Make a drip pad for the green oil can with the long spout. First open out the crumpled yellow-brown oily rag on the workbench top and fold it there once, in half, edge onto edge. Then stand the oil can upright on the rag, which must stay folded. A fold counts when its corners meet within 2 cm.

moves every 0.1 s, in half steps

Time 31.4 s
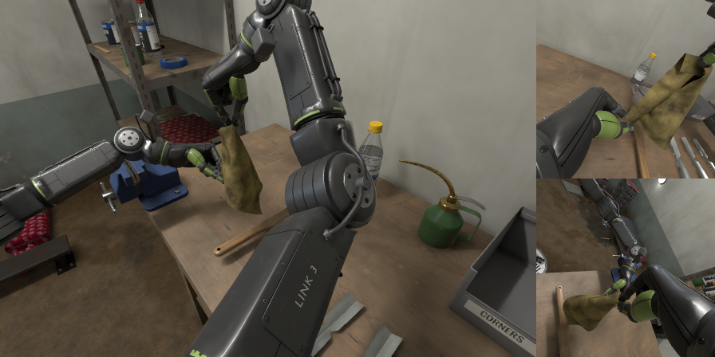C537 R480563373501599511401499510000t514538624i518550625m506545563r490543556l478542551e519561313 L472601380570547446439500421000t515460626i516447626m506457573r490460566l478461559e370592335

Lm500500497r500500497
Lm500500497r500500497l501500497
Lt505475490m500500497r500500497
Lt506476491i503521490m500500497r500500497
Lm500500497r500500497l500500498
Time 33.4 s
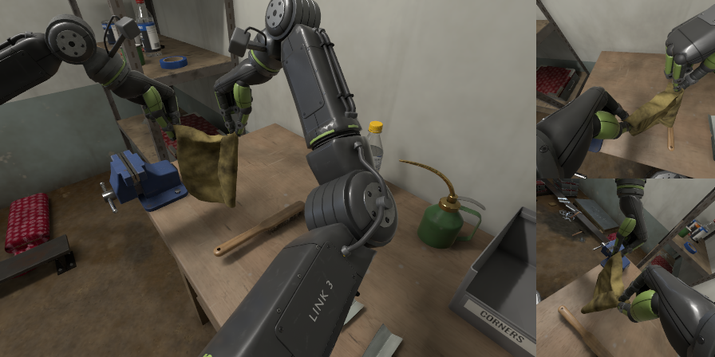C537 R482568373492599491418498558000t514538624i518550625m506545563r490543556l478542551e526567310 L451568378532590469466480408000t510457624i518450625m506455563r490457556l478459551e364547333

R501506498492516502500 L489452491507494523500
R501504498495512501500 L492460493505494519500
R499502497496510502500 L491468495504494514500
R498502499 L493480496502498508500
R498500499500504500500
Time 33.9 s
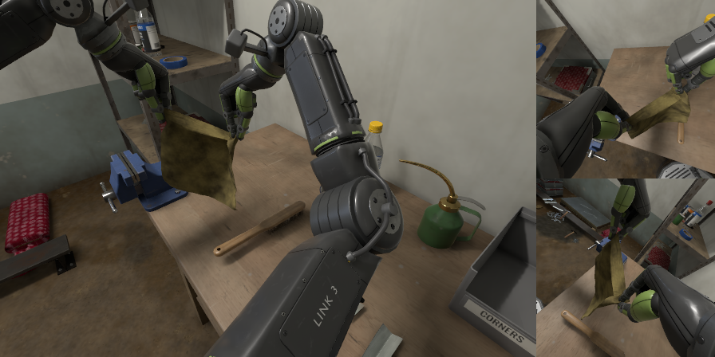C537 R483569373488598487425500566000t514538624i518550625m506545563r490543556l478542551e527568309 L449559377519595474474479406000t510457624i518450625m506455563r490457556l478459551e371538330

hold
hold
hold
L498498496
hold
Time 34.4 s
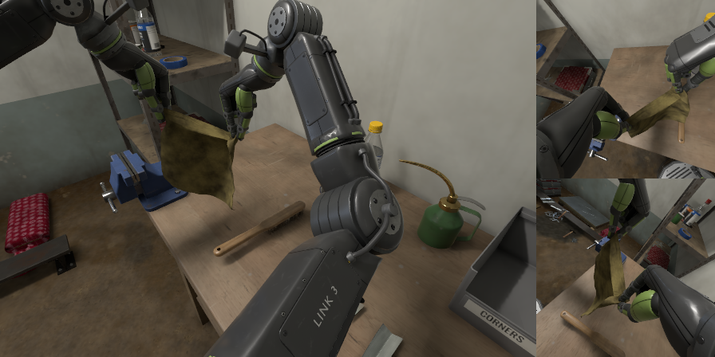C537 R483569373488598487426500567000t514538624i518550625m506545563r490543556l478542551e527568309 L449559377518595474474479406000t510457624i518450625m506455563r490457556l478459551e371538330

hold
hold
hold
hold
hold
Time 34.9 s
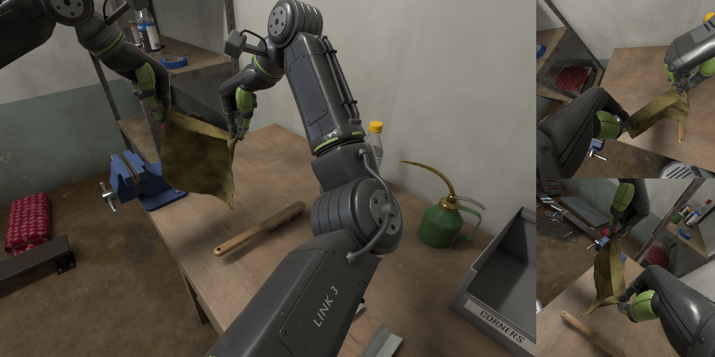C537 R483569373488598487426500567000t514538624i518550625m506545563r490543556l478542551e527568309 L449560377518595474474479406000t510457624i518450625m506455563r490457556l478459551e371538330

hold
hold
hold
hold
hold
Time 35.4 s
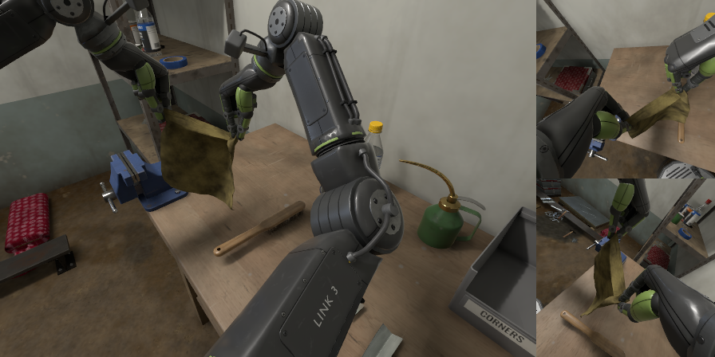C537 R483569373488598487426500567000t514538624i518550625m506545563r490543556l478542551e527568309 L449560377518595474474479406000t510457624i518450625m506455563r490457556l478459551e371538330

hold
R495502497497502501500 L498498496502506501500
R492508498495504504500 L499498495503514502500
R491514499493506508500 L500498493503524502500
R491516499491510511500 L500498493504528505500
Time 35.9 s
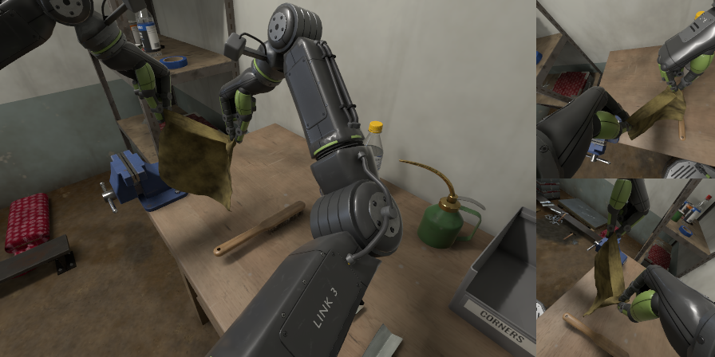C537 R482571373485598484427500569000t514538624i518550625m506545563r490543556l478542551e527570309 L449560376514596474465481408000t510457624i518450625m506455563r490457556l478459551e371538330

R488518500491510511500 L500498493504530505500
R488518500491510511500 L501496491505532503500
R488518497491510511500 L501498491505532503500
R488520497491510511500 L501498491505532503500
R487520499491510511500 L501498491505532503500
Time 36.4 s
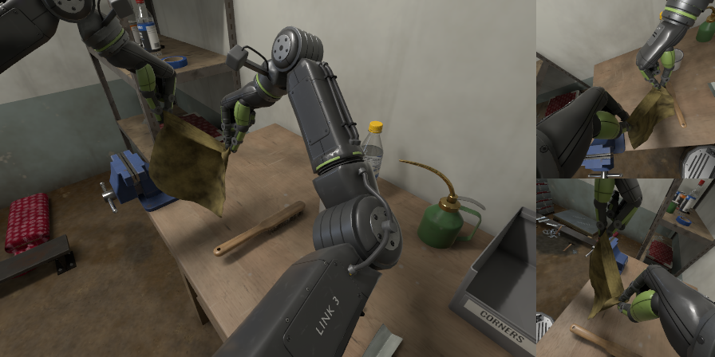C537 R479577373473594478434499576000t514538624i518550625m506545563r490543556l478542551e528575308 L449560375503597476441483421000t510457624i518450625m506455563r490457556l478459551e373540331

R488518500491510511500 L501498491505530503500e510500499
R488518500491510511500 L499496490505530503500
R489518498491510511500 L499496490505532503500
R488520497491510511500 L499498490505532503500
R489520498491510511500 L501498491505530503500
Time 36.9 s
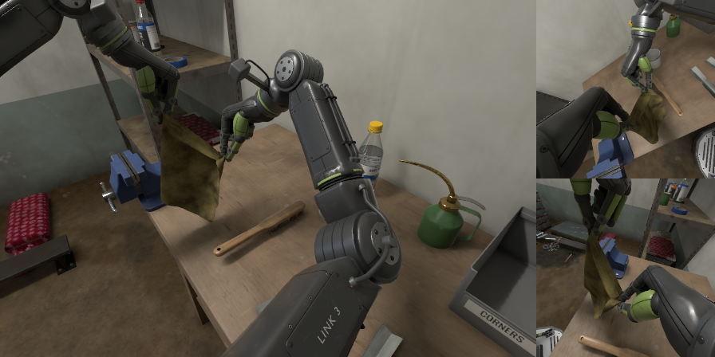C537 R476582373461588473442499581000t514538624i518550625m506545563r490543556l478542551e529581307 L449560373493598481421484441000t510457624i518450625m506455563r490457556l478459551e376541331

R489518498492510509500 L501498491503526502500
R491514499495508509500 L498496492502524504500
R493510500496506507500 L497496494503518502500
R494508499495504504500t504521492 L497496494502514501500
Rt503513495i501490495m500499502r500499502l500499501 L496498495
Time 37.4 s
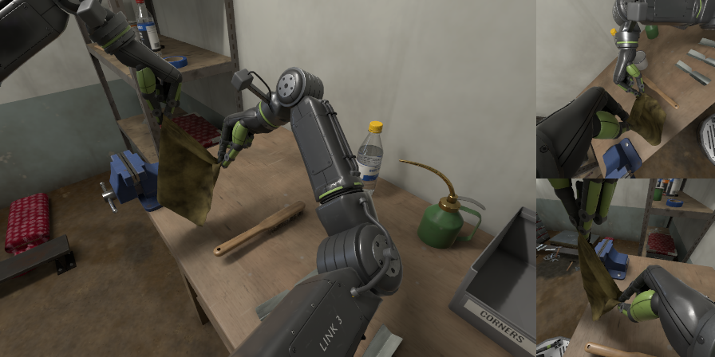C537 R474586373453583471447500585000t513538624i518550625m506545563r490543556l478542551e530585306 L450560372488598486411483457000t510457624i518450625m506455563r490457556l478459551e378541331

R497502498500502500500t502497499i499508500m500500506r500499504l501499503 L498496496500502500500
Rt502486500i498520500m500499510r500496507l501497506
R499498497500500500500t502483500i498522500m500499509r500498508l501498507
hold
Rt500494500i499506500m500500502l500500503
